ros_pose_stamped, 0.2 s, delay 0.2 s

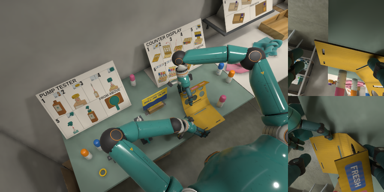R 478 -93 131, -41 0 -91, 89 -23 -40, 81, tips 0 -49 146, 12 49 146, -12 49 147. L 347 -88 28, -6 -72 -70, 98 7 -16, 103, tips 0 60 146, 12 -60 147, -12 -60 147. Base. Camera 99 324 945, 52 -23 -82, -50 -86 -7
right_pose: {position: {x: 0.4780, y: -0.0927, z: 0.1305}, orientation: {x: -0.766, y: -0.608, z: 0.163, w: 0.131}}
right_gripper: {position: 0.0811}
right_thumb: {thumb_x: 0.0000, thumb_y: -0.0492, thumb_z: 0.1455}
right_index: {index_x: 0.0115, index_y: 0.0488, index_z: 0.1465}
right_middle: {middle_x: -0.0115, middle_y: 0.0491, middle_z: 0.1469}
left_pose: {position: {x: 0.3469, y: -0.0882, z: 0.0278}, orientation: {x: 0.606, y: 0.693, z: -0.316, w: 0.229}}
left_gripper: {position: 0.1028}
left_thumb: {thumb_x: 0.0000, thumb_y: 0.0603, thumb_z: 0.1457}
left_index: {index_x: 0.0115, index_y: -0.0595, index_z: 0.1470}
left_middle: {middle_x: -0.0115, middle_y: -0.0595, middle_z: 0.1466}
base: {forward: 0.0000, left: 0.0000, turn_left: 0.000}

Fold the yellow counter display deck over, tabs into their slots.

right_pose: {position: {x: 0.4469, y: -0.0880, z: 0.1410}, orientation: {x: -0.812, y: -0.552, z: 0.131, w: 0.138}}
right_gripper: {position: 0.0786}
right_thumb: {thumb_x: 0.0000, thumb_y: -0.0488, thumb_z: 0.1457}
right_index: {index_x: 0.0115, index_y: 0.0468, index_z: 0.1465}
right_middle: {middle_x: -0.0115, middle_y: 0.0454, middle_z: 0.1470}
left_pose: {position: {x: 0.3454, y: -0.0882, z: 0.0187}, orientation: {x: 0.600, y: 0.701, z: -0.321, w: 0.214}}
left_gripper: {position: 0.1110}
left_thumb: {thumb_x: 0.0000, thumb_y: 0.0684, thumb_z: 0.1442}
left_index: {index_x: 0.0115, index_y: -0.0599, index_z: 0.1470}
left_middle: {middle_x: -0.0115, middle_y: -0.0598, middle_z: 0.1466}
base: {forward: -0.0001, left: 0.0001, turn_left: 0.000}
